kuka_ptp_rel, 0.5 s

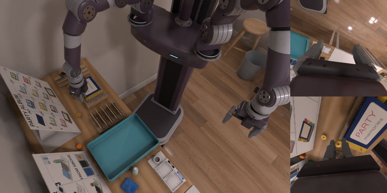R joints 10 63 13 86 -1 16 -117, 484 -265 889, 4 -1 -100, -95 -30 -3, 23. L joints 48 13 29 102 0 36 -48, 302 453 1110, 0 0 -100, 0 100 0, 94. Torso joints 860. Base. Camera 778 296 1765, -48 -27 -83, -56 82 6

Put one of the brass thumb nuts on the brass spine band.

R: PTP_REL {A1 -0.87, A2 -2.57, A3 2.65, A4 4.93, A5 0.58, A6 -3.04, A7 -12.67}
R: GRIP(0.0)
